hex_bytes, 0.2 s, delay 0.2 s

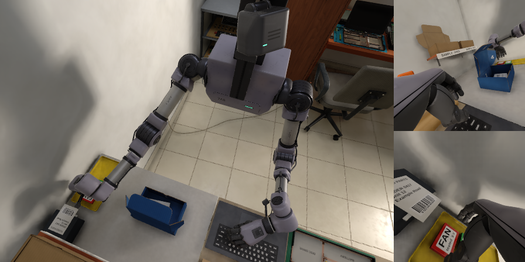R -527 1023 305, 0 100 0, -93 0 37, 81, tips 15 -1 124, 25 95 125, 5 95 125, -15 94 122, -38 94 107. L 167 977 135, -54 84 10, 75 43 51, 29, tips 15 -25 125, 22 -69 126, 5 -69 126, -13 -69 122, -33 -70 109. Base. Camera 1921, 1 84 54, 100 -1 0

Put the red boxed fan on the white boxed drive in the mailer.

7FE7FD84580280E7F4290800800800800800800800800800800800800800800800800800800800800800B34800800800800800800800800800800800800800800800800800800
